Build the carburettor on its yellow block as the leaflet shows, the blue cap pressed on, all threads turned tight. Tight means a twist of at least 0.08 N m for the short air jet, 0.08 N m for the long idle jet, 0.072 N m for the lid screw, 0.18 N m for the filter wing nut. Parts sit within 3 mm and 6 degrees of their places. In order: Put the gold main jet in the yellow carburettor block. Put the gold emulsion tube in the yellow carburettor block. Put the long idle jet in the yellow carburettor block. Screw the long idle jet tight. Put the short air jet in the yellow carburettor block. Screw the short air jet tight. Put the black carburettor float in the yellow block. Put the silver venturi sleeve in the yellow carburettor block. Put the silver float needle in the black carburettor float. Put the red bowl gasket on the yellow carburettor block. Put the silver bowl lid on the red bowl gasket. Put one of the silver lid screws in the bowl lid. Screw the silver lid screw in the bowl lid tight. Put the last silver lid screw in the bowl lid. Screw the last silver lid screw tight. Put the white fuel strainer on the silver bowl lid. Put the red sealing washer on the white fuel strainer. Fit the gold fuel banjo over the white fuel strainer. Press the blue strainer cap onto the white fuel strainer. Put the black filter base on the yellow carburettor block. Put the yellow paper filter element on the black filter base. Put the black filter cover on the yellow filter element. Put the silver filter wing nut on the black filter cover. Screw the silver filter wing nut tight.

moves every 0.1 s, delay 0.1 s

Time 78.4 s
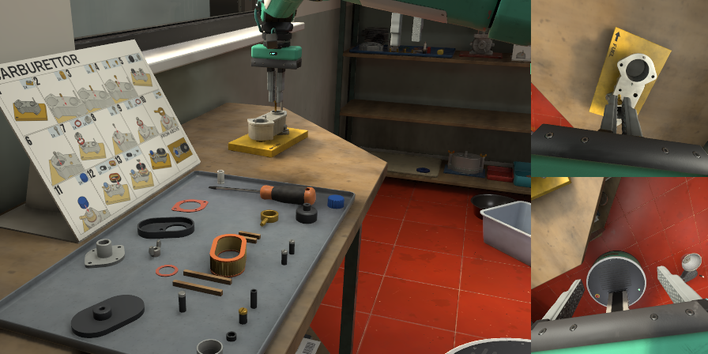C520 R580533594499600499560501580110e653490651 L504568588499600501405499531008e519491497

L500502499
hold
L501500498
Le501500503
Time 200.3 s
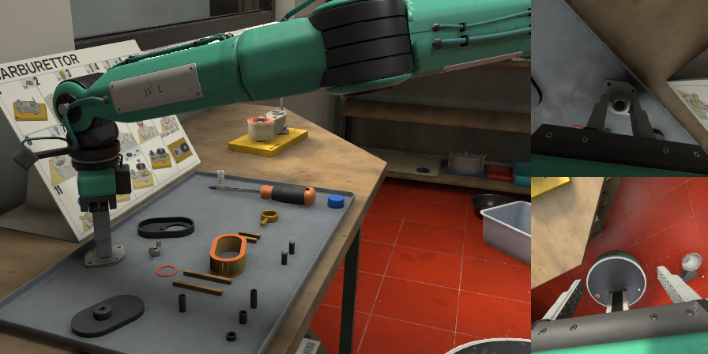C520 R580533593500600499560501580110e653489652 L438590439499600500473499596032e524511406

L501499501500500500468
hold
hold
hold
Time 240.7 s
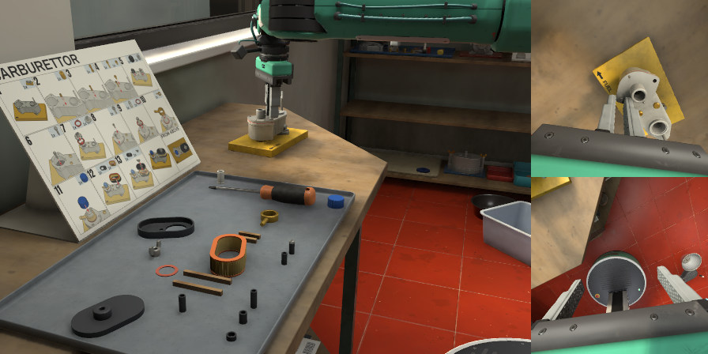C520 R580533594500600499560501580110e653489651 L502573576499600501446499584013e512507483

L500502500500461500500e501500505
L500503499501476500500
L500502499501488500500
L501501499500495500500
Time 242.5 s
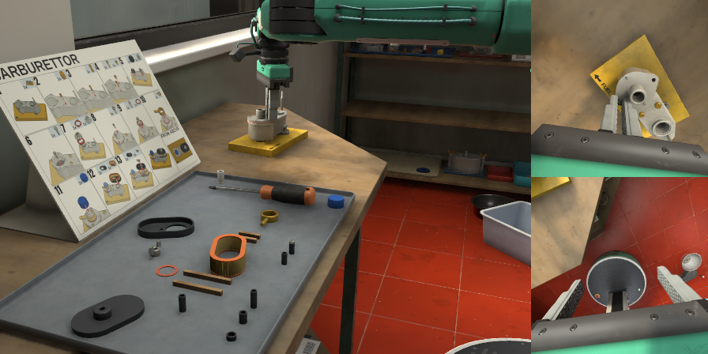C520 R580533594499600499560501580110e653490651 L501575576498600501491499600008e512508483

L501499499499551500500e501500504
L501499499499551500500
L501499499499551500500
L501499499499552500500e501501502
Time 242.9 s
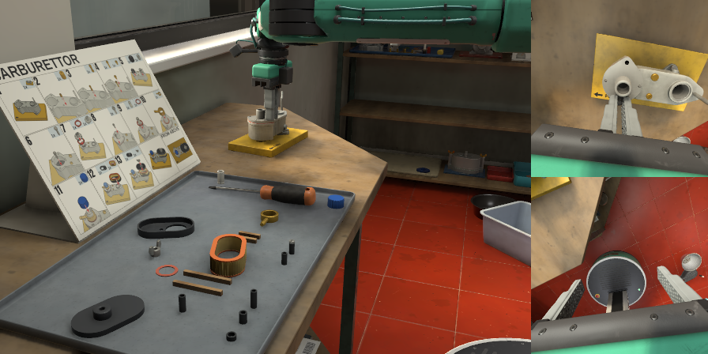C520 R580533594500600499560501580110e653489652 L501575576499600501564500577008e512509483

L501499499499552500500
L501499499499551500500
L501499499499551500500e501500502
L501499499500551500500
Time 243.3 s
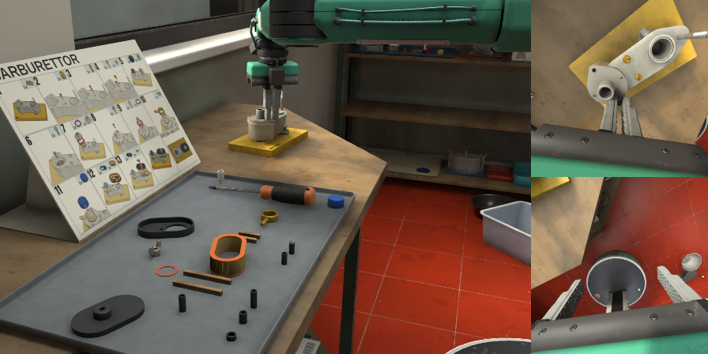C520 R580533594500600499560501580110e653489652 L501575576499600501600501509008e512508483

L501499499500552500500
L501499499499552501500e501500502
L501499499499552501500
L501499499499552500500
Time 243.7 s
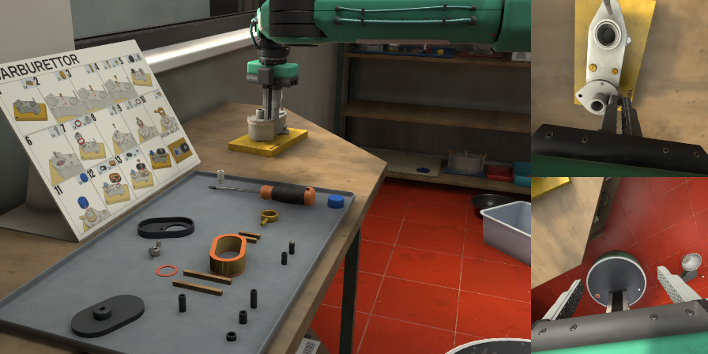C520 R580533594499600499560501580110e653489652 L501575576498600501576502435008e512509483

L500499499499551500500e501501502
L500499499500550500500
L500499499500544500500
L500499499499537500500
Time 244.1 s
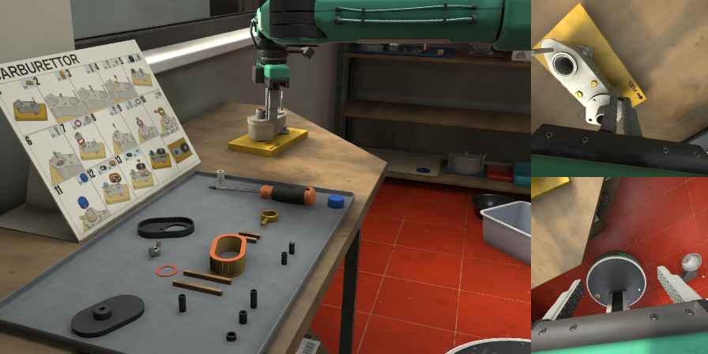C520 R580533594499600499560501580110e653489652 L501575576499600501520501402008e512509483

L500499499499534500500e501499503
L501499499500534500500
L501499499500534501500
L501499499500533500500
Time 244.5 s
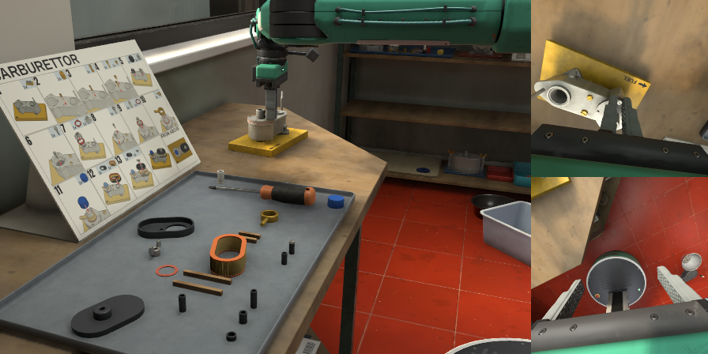C520 R580533594499600499560501580110e653489652 L501575576499600501462500408008e512509483

L501499499500534500500e500498503
L501499499500534500500
L501499499499534500500
L500499499499532500500
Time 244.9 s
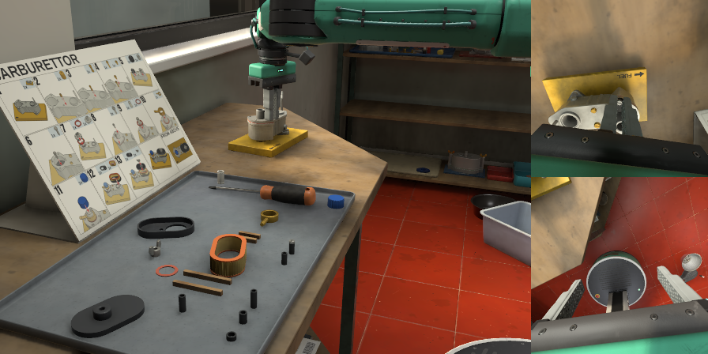C520 R580533594499600499560501580110e653490651 L501575576499600500421499439008e512509483

L500499499500523500500
L501499499500513500500
L501499499500506500500
hold
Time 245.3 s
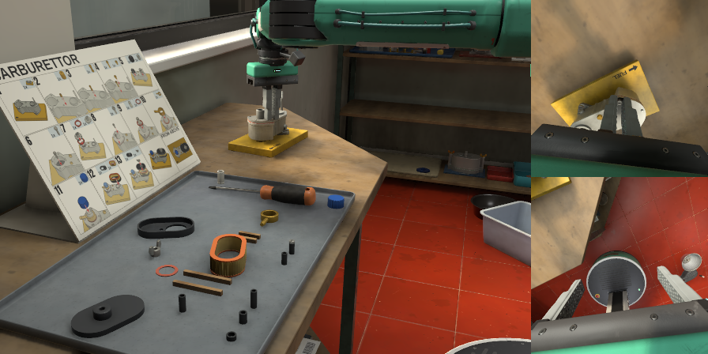C520 R580533594499600499560501580110e653490651 L501575576499600500409499459008e512509483

hold
L500499499500500500510
L500499499500500500505
hold
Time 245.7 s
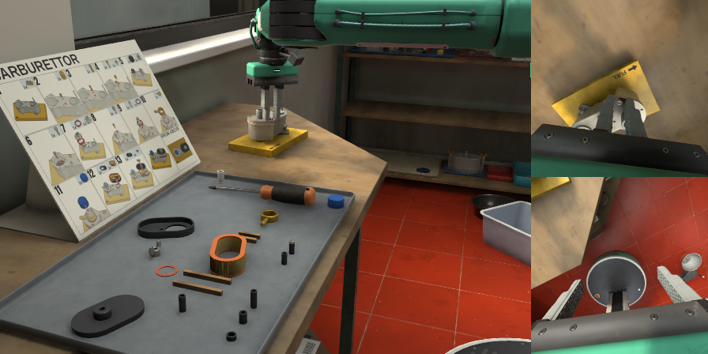C520 R580533594499600499560501580110e653490651 L501575576499600500409499459015e512510483

L501499500
hold
hold
hold
L501485499
